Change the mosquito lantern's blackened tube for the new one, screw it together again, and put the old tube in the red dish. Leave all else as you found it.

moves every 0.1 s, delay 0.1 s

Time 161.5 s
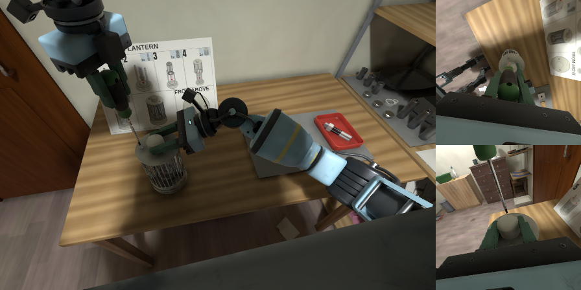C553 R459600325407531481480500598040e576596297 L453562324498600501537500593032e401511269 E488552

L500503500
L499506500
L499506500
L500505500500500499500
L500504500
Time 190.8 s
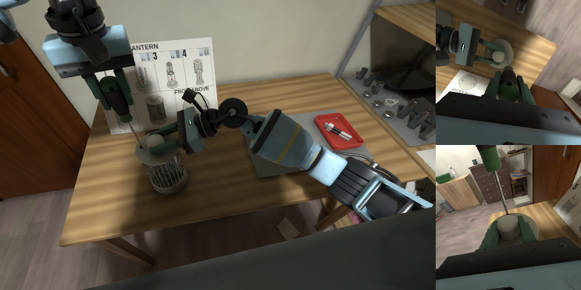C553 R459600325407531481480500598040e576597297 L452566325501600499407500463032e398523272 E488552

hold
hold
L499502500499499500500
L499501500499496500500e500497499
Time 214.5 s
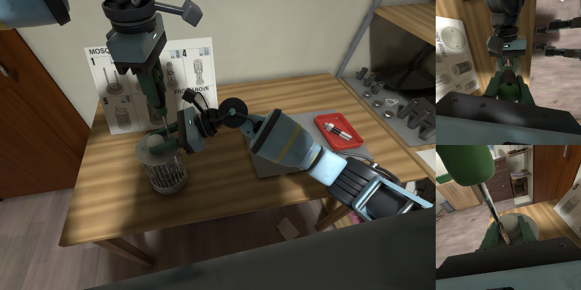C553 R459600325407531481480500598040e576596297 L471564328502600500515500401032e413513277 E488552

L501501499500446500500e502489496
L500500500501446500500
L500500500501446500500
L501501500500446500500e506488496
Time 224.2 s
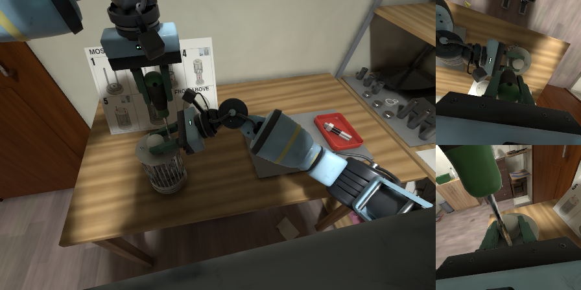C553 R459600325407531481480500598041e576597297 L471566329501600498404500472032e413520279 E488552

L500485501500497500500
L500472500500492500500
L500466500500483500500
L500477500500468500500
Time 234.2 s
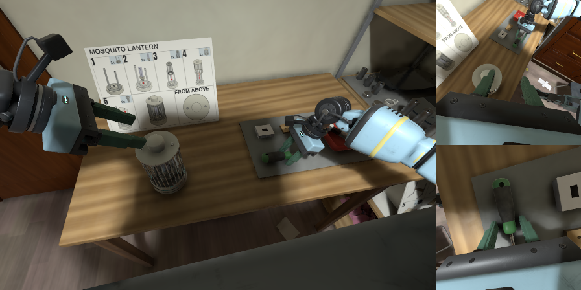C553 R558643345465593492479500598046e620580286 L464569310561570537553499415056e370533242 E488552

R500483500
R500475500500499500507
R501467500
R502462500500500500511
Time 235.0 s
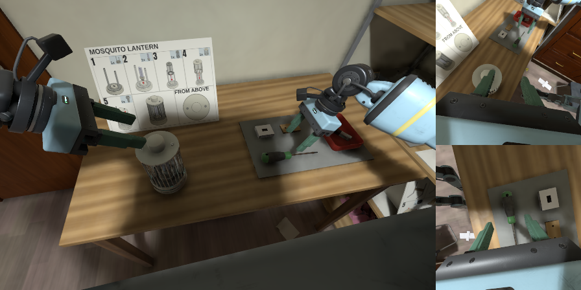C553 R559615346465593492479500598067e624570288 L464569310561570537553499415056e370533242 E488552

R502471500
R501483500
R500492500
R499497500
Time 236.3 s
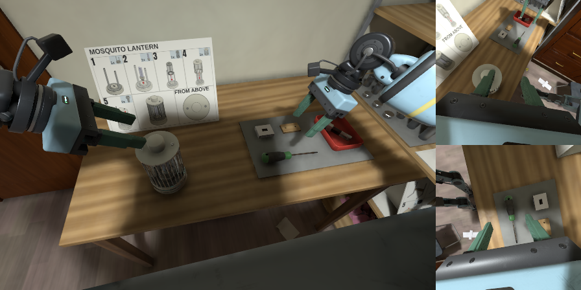C553 R560603346464593492479500598070e625567289 L464569310561570537553499415056e370533242 E488552

done
